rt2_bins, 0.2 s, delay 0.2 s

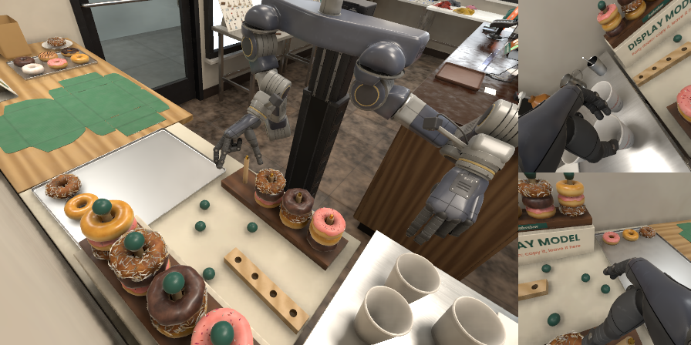R 426 31 173, 30 39 -87, 79 -62 -1, 96, tips 15 -13 123, 24 104 125, 6 106 126, -10 40 65, -21 39 59. L 376 484 258, 0 0 -100, -100 0 0, 39, tips 15 -20 125, 24 -74 125, 6 -74 125, -10 -40 66, -21 -39 59. Base. Camera 868 415 689, -60 -42 -68, -64 76 9

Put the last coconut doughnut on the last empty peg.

0 152 98 121 128 128 128 0 128 128 128 128 128 128 128 128 128 128 128 128 128 128 128 128 128 128 128 128 128 150 128 128 128 128 128 128 128 128 128 128 128 128 128 128 128 128 128 128
